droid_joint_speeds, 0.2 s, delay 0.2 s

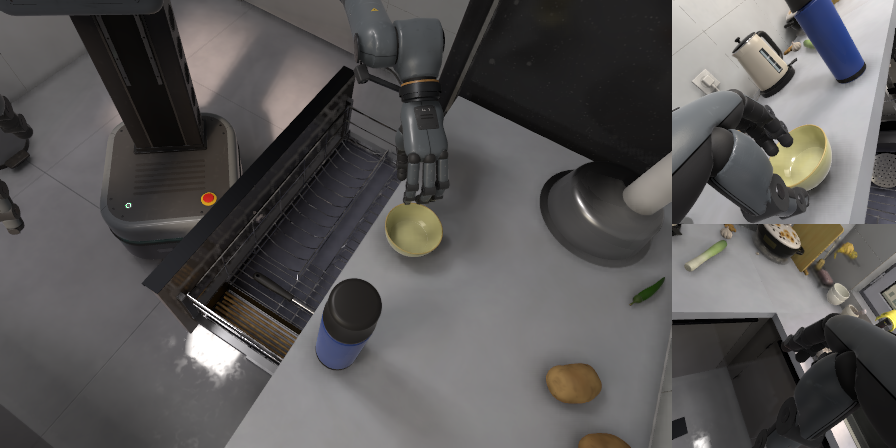R joints 99 41 -62 81 -110 90 -120, 585 42 558, 0 0 -100, 100 0 0, 96, tips 17 -13 122, 29 106 124, 6 107 125, -18 107 121. L joints -21 62 25 113 63 -49 5, 512 537 361, 28 1 -96, -96 -1 -28, 45, tips 17 -17 124, 26 -78 125, 6 -79 124, -16 -81 121. Torso joints 479. Camera 882 300 937, -46 15 -87, 16 98 9

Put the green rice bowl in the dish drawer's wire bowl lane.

[0.00, 0.00, 0.00, 0.00, 0.00, 0.00, 0.00, 0.00, 0.000, 0.000, 0.000, 0.000, 0.000, 0.000, 0.000, 0.000, 0.000, 0.000, 0.000, 0.000, 0.03, -0.04, -0.11, -0.04, -0.08, 0.07, 0.00, 0.59, 0.000, -0.022, 0.000, 0.000, 0.025, -0.001, 0.000, 0.026, 0.000, 0.002, 0.024, 0.000, 0.000]
